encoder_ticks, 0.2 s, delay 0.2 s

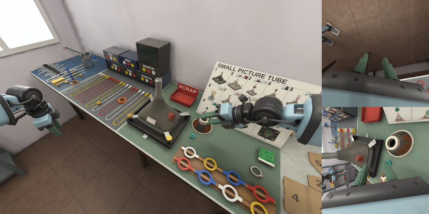R joints 119 62 -109 112 -96 28 64, 547 -203 136, 45 56 -70, -5 -76 -64, 42. L joints 113 60 -103 73 -87 73 -48, 550 488 59, 0 1 -100, 88 48 0, 42. Torso joints 404. Base. Head 0 44. Camera 197 0 552, 72 0 -70, -1 -100 0
3397,2749,809,3325,957,2364,2773,42,3331,2727,873,2880,1054,2883,1500,42,404,0,0,2048,2044,2551

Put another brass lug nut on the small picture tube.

3385,2930,858,3312,1166,2450,2404,42,3331,2727,873,2879,1054,2883,1500,42,404,0,0,2048,2044,2551
